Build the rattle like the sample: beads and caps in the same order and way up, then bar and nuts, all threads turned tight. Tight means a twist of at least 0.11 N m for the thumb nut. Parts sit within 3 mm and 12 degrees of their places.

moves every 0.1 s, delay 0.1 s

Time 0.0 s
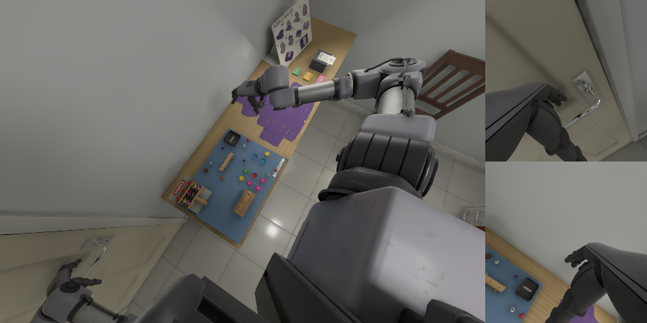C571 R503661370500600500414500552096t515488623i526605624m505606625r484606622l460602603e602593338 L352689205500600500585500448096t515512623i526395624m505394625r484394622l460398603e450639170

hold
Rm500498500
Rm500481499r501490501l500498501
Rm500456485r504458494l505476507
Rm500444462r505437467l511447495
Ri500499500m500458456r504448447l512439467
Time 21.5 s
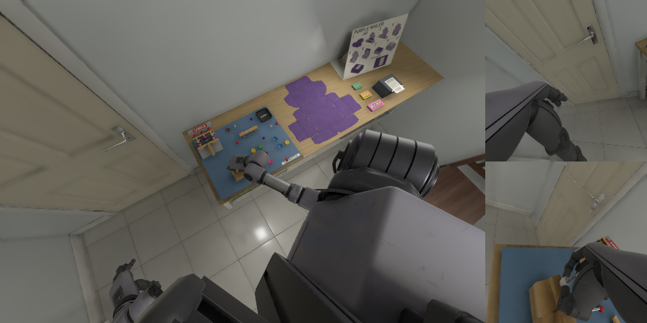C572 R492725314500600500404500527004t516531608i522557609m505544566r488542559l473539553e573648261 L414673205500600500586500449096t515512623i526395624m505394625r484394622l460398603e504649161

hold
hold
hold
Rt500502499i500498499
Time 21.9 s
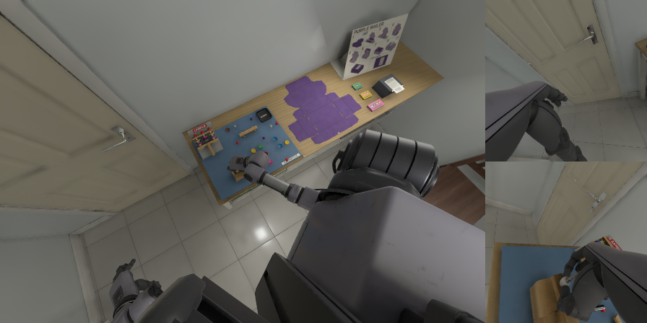C572 R492727314500600500404500527004t516531608i522557609m505544566r488542559l473539553e573648261 L414673205500600500586500449096t515512623i526395624m505394625r484394622l460398603e504649161

Rt500500499i500499500
Rt500499500i500501500
hold
Rt500499500i500502500
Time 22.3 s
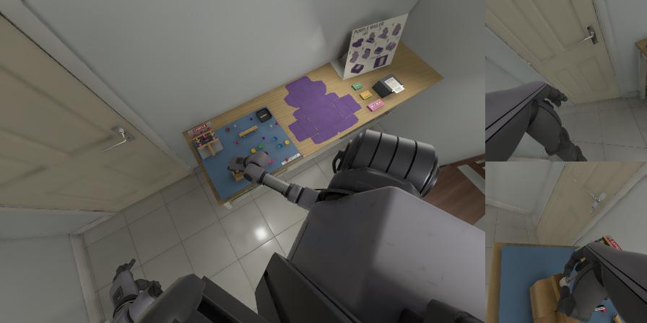C572 R492727315500600500404500527006t515530608i522558610m505544566r488542559l473539553e573648261 L414673205500600500586500449096t515512623i526395624m505394625r484394622l460398603e504649161

Rt500498500
Rt500495500i500505500
Rt500494501i501509500m500500504r500499503l500499503
Rt500496500m500500506r500499505l500499504
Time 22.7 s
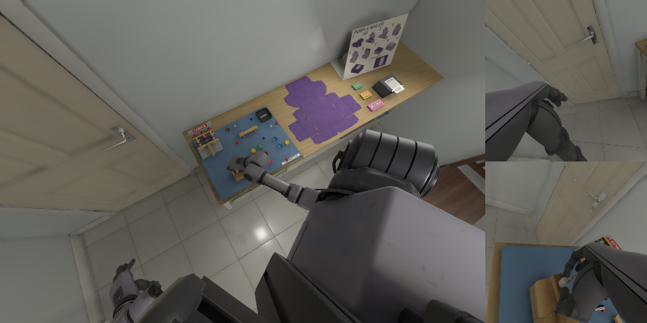C572 R492727314500600500404500527011t515527608i522561610m505544566r488542559l473539554e573648261 L414673205500600500586500449096t515512623i526395624m505394625r484394622l460398603e504649161

Rt500499500m500500506r500499505l500499505
Ri500501500m500500504r500499504
Rt500501500
Rl500500501
Rm500500501
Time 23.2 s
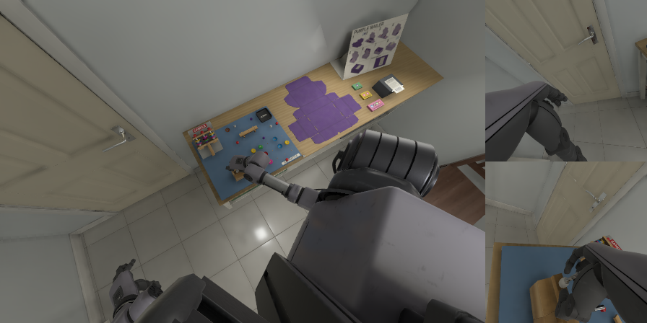C572 R492727314500600500404500527015t515525608i523567610m505544574r489540566l473537559e573648261 L414673205500600500586500449096t515512623i526395624m505394625r484394622l460398603e504649161

hold
R500499500
R500498500
R500496500
R500491500
R501485500
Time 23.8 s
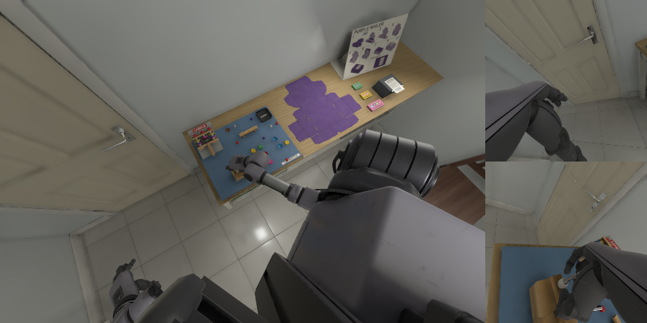C572 R492725314500600500404500527015t515525608i523567610m505544574r489540566l473537559e573648261 L414673205500600500586500449096t515512623i526395624m505394625r484394622l460398603e504649161

R503476502500501500500
R505464507500505500500
R510458516500511500500
R519462526500517500500
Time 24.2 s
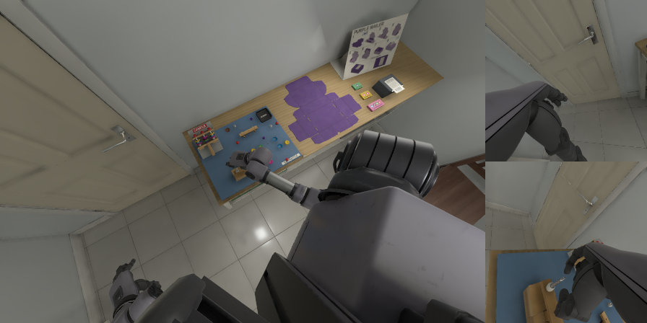C572 R494713317500600500405500532015t515525608i523567610m505544574r489540566l473537559e577647260 L414673205500600500586500449096t515512623i526395624m505394625r484394622l460398603e504649161

R526471535500521500500
R530482542500523500500
R531493544500522500500
R532501545500522500500
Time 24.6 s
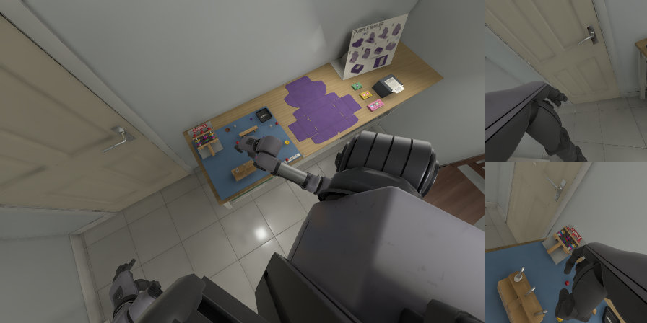C572 R505702332500600500420500560015t515525608i523567610m505544574r489540566l473537559e588644269 L414673205500600500586500449096t515512623i526395624m505394625r484394622l460398603e504649160

R534506546500523500500
R533509545501523500500
R533512545501523500500
R532514545500523500500
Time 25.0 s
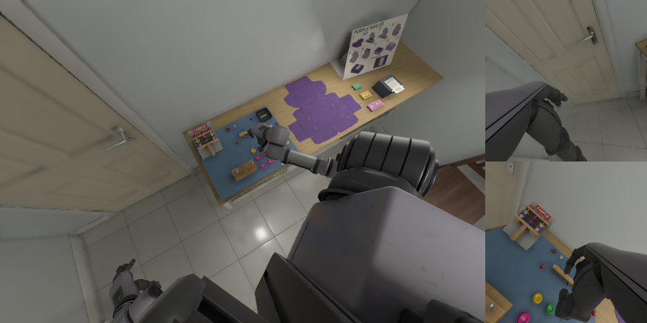C572 R519704352500600500444500583015t515525608i523567610m505544574r489540566l473537559e598638285 L414673205500600500586500449096t515512623i526395624m505394625r484394622l460398603e504649160

R531513543500521499500
R530513542501520499500
R525511534501515500500
R518508524500508500500
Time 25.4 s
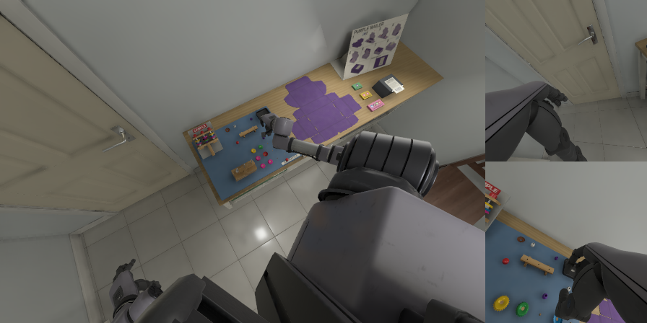C572 R532710370500600500471500596015t515525608i523567610m505544574r489540566l473537559e599634296 L414673205500600500586500449096t515512623i526395624m505394625r484394622l460398603e504649161

R510504514
R504502505
hold
hold
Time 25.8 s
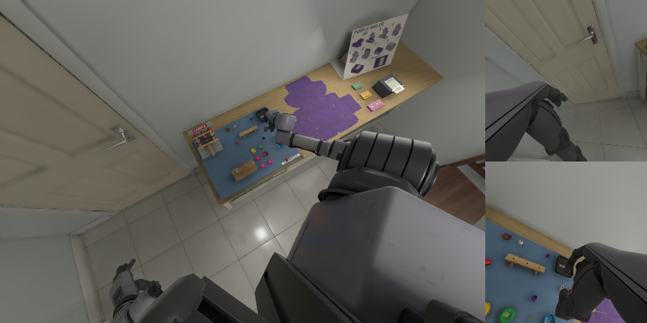C572 R536711375500600500475500597015t515525608i523567610m505544574r489540566l473537559e599633300 L414673205500600500586500449096t515512623i526395624m505394625r484394622l460398603e504649161

hold
R500502500 L500502500
R500507500e500507499 L500507500e500507500
R500514500e500515500 L500515500e500516500
R500521500e500521499 L500521500e500521500
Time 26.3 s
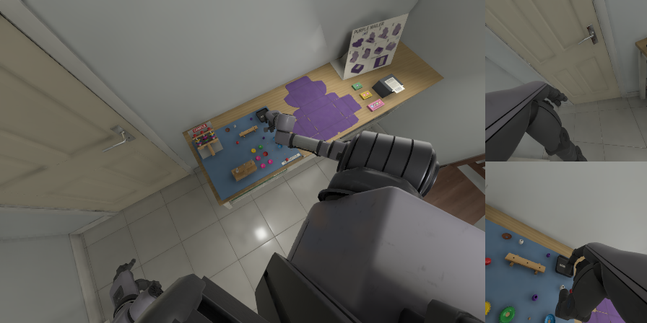C572 R535714375500600500475500597015t515525608i523567610m505544574r489540566l473537559e598636300 L414675205500600500586500449096t515512623i526395624m505394625r484394622l460398603e504652161

R500525500e497524498 L500525500e502521500
R500526500e497524498 L500526500e502521500
R500521500e499521499 L500522500e501520500
R500519500e500520500 L500519500e500520500
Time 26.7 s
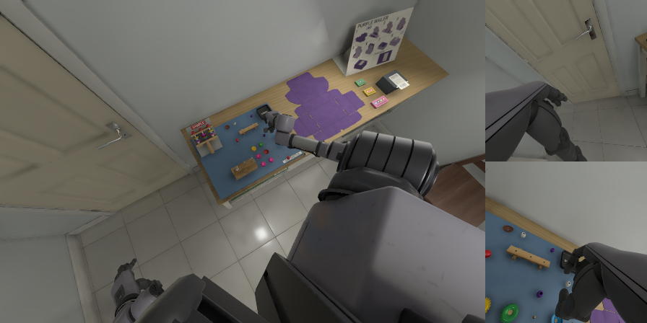C571 R541717374500600500475500597015t515525608i523567610m505544574r489540566l473537559e602639298 L418679204500600500586500449096t515512623i526395624m505394625r484394622l460398603e509655159

R500520500e500521499 L500520500e500520500
R500520500e500520500 L500519500e500520500
R500519500e500520500 L500519500e500520500
R500520500e500521500 L500520500e500521500
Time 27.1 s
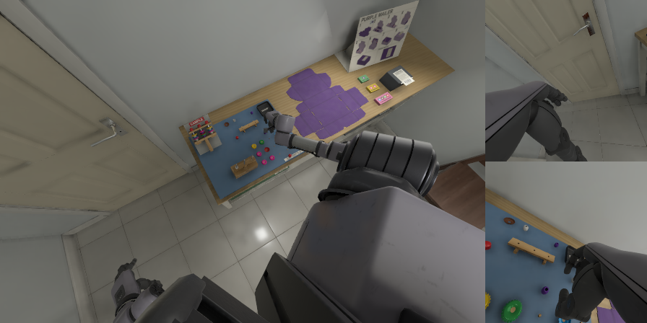C572 R539716372500600500477500597015t515525608i523567610m505544574r489540566l473537559e600638295 L414677204500600500585500448096t515512623i526395624m505394625r484394622l460398603e504653158

R500518500e502520500 L500518500e499521500
R500513500e504516502 L500513500e498520500
Re503508502 Le498512500
hold
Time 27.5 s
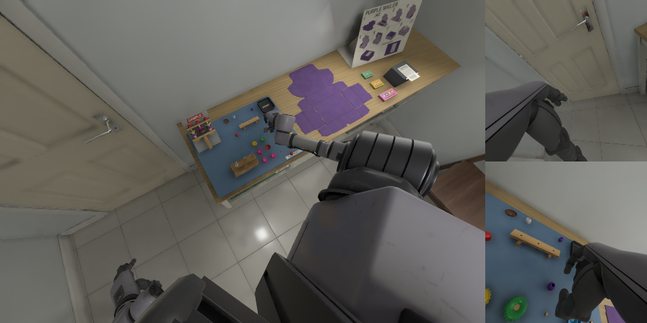C571 R535711377500600500475500597015t515525608i523567610m505544574r489540566l473537559e597632302 L413672207500600500586500449096t515512623i526395624m505394625r484394622l460398603e503648162

hold
hold
hold
R497508499
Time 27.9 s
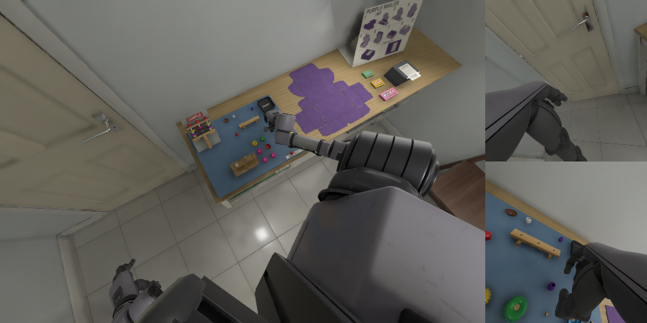C571 R536712375500600500475500597015t515525608i523567610m505544574r489540566l473537559e600634300 L415673206500600500586500449096t515512623i526395624m505394625r484394622l460398603e505650161

R495514499
R495518498
R497517499
R499515500501500500500
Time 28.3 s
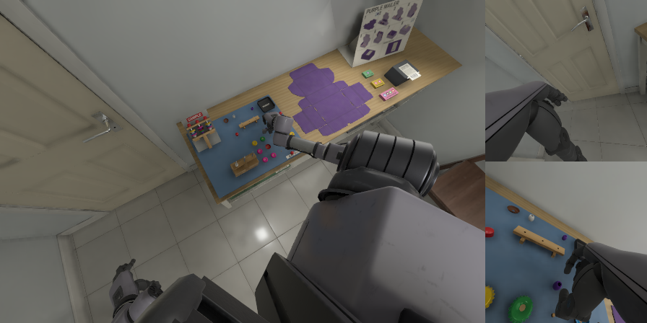C571 R535717375500600500475500597015t515525608i523567610m505544574r489540566l473537559e595637298 L415673206500600500586500449096t515512623i526395624m505394625r484394622l460398603e505650161

R500511500
R500508500
R500504500
hold
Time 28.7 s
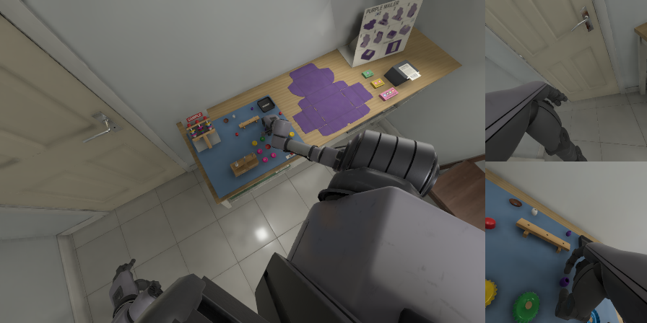C571 R534722375500600500475500597015t515525608i523567610m505544574r489540566l473537559e592639297 L415673206500600500586500449096t515512623i526395624m505394625r484394622l460398603e505650161

hold
hold
Rt500503500i500496500
Rt500505500i499495500
Ri499495500
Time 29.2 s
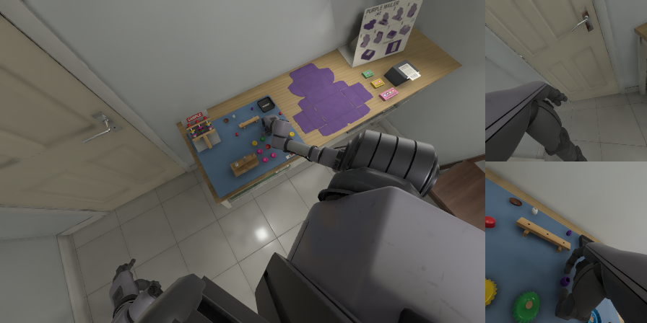C571 R534722375500600501475499597013t515527609i523565610m505544574r489540566l473537559e592640297 L415673206500600500586500449096t515512623i526395624m505394625r484394622l460398603e505650161

Ri499495500
Ri499495500
Rt500502500i499495500
Rt500503500i499495500
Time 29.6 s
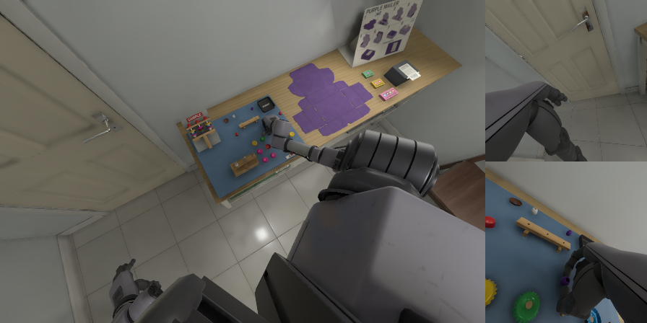C571 R535722375500600501475500597006t515530609i522559610m505544574r489540566l473537559e592640297 L415673206500600500586500449096t515512623i526395624m505394625r484394622l460398603e505650161

Rt500500499i500499499
Rt501502498i500497497m500500498r500500498l500500498
R500501500m500500497r500500497
R500499500t501504499i500496499m500500497l500500497
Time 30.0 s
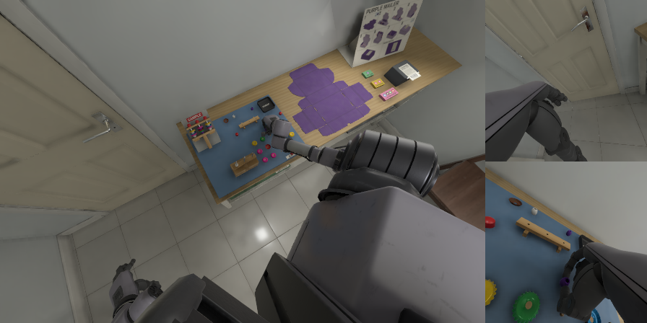C571 R535722375500600500475500597005t515530608i522557609m505544573r489540565l473537558e591640297 L415673206500600500586500449096t515512623i526395624m505394625r484394622l460398603e505650161

R500496500m500500497r500500497
R500492500m500500497r500500497l500500498
R499487500m500500497l500501498
R495480494500499500500m500500497r500501498
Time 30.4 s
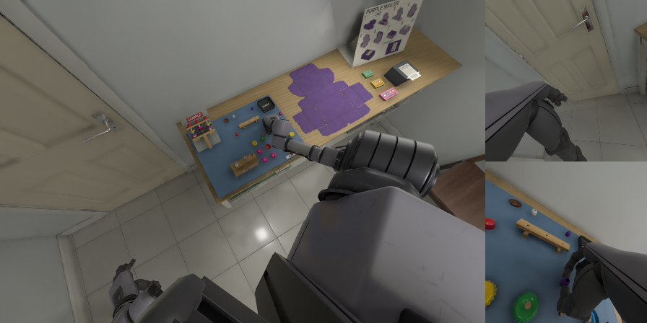C571 R535721375500600501475500597005t516531608i522557610m505544570r489540561l473537556e593639297 L415673206500600500586500449096t515512623i526395624m505394625r484394622l460398603e505650161

R490473484500496500500
R485468473499490500500m500500498r500501499l500501499
R481468467499483500500
R478468463500479500500
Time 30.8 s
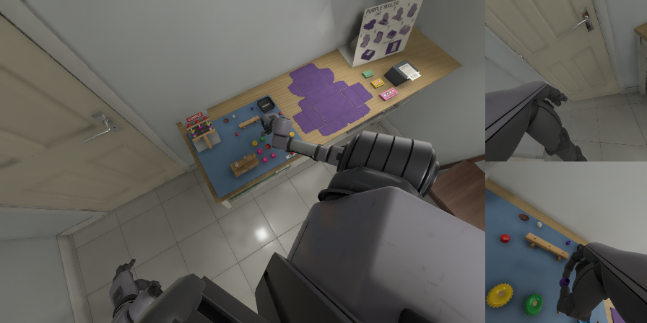C571 R531710368500600500468500595005t516531608i522557610m505544567r488541559l473539554e599635296 L415673206500600500586500449096t515512623i526395624m505394625r484394622l460398603e505650161

R477469461500478500500
R476470460499477500500
R476472460499477500500
R475473459499477500500
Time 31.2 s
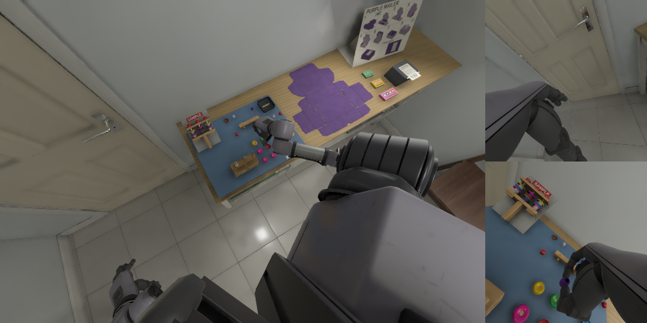C571 R520694350500600501437500577005t516531608i522557610m505544566r488541559l473539554e606632291 L415673206500600500586500449096t515512623i526395624m505394625r484394622l460398603e505650161

R475475459499478500500
R474476460499478500500
R476479462500480500500
R480485469500485500500
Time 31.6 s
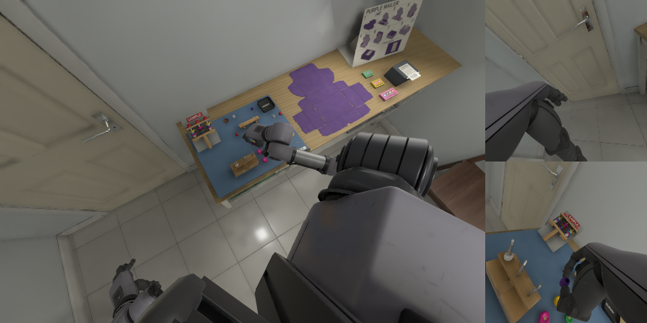C571 R511685335501600500417500556005t516531608i522557610m505544566r488541559l473539554e603636284 L415673206500600500586500449096t515512623i526395624m505394625r484394622l460398603e505650161

R485491478499491501500
R491496487
R496500493499499500500
R498501496
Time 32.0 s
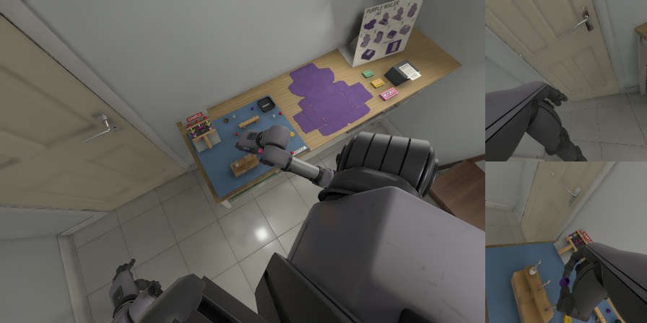C571 R505680324500600500410500544005t516531608i522557610m505544566r488541559l473539554e596642273 L415673206500600500586500449096t515512623i526395624m505394625r484394622l460398603e505650161

R499501498
hold
hold
hold
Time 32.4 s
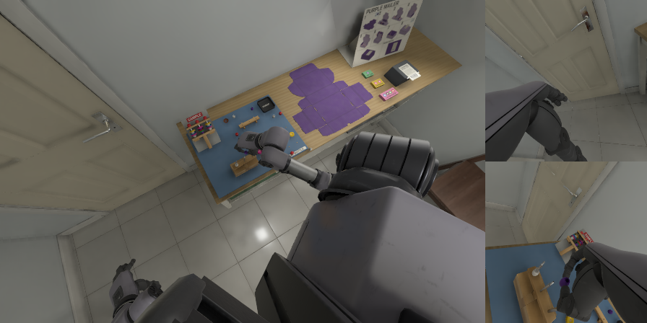C571 R504681323500600500410500543005t516531608i522557610m505544566r488541559l473539554e594642271 L415673206500600500586500449096t515512623i526395624m505394625r484394622l460398603e505650161

hold
R498501497
R497502493
R496503492
R497503495
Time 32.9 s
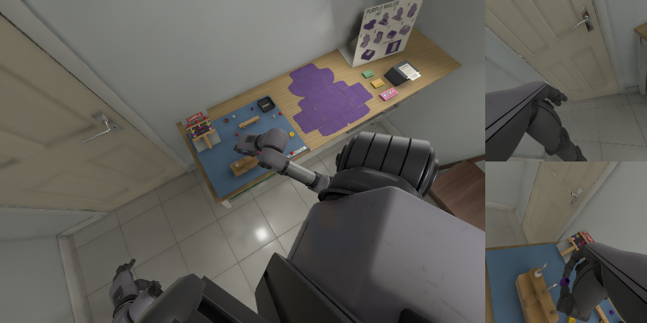C571 R503681321500600500410500543005t516531608i522557610m505544566r488541559l473539554e592643268 L415673205500600500586500449096t515512623i526395624m505394625r484394622l460398603e505650161

R499503498
R500504499
R500506499
R500507500
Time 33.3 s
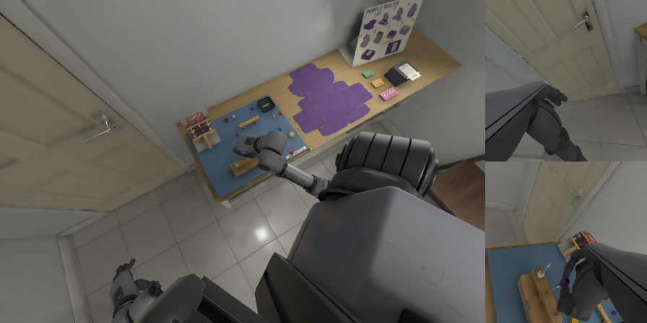C571 R503683320500600500410500543005t516531608i522557610m505544566r488541559l473539554e590644264 L415673206500600500586500449096t515512623i526395624m505394625r484394622l460398603e505650161

R500508500
R500508500
R500507500
R500506500
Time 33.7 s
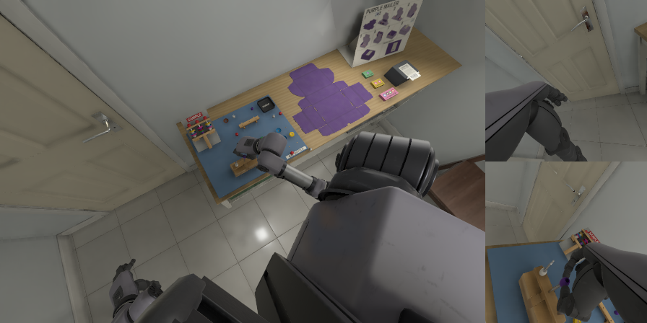C571 R503686320500600500410500543005t516531608i522557610m505544566r488541559l473539554e590644264 L415673206500600500586500449096t515512623i526395624m505394625r484394622l460398603e505650161

R500504500
R500502500
hold
hold
R500510500t499503499i500496498
